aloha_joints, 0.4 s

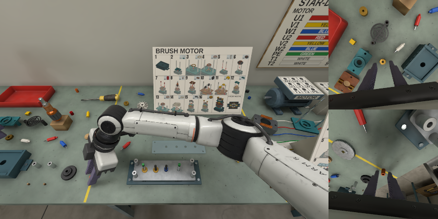R joints 62 -10 -85 76 80 -67 140, 299 245 29, -26 46 -85, -87 -50 0, 28. L joints 88 63 -109 39 105 -77 -71, 460 656 53, 0 0 -100, -71 -71 0, 40. Torso joints 382. Base. Head 0 48. Camera 149 0 530, 67 0 -74, 0 -100 0
[1.540, 1.106, -1.898, 0.685, 1.838, -1.340, -1.235, 0.32, 1.077, -0.168, -1.478, 1.328, 1.401, -1.170, 2.444, 0.22, 0.382, 0.000, 0.000, 0.000, 0.000, 0.839]

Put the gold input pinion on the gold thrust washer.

[1.540, 1.106, -1.898, 0.684, 1.838, -1.340, -1.235, 0.32, 1.070, -0.168, -1.482, 1.322, 1.396, -1.164, 2.439, 0.00, 0.382, 0.000, 0.000, 0.000, -0.001, 0.838]
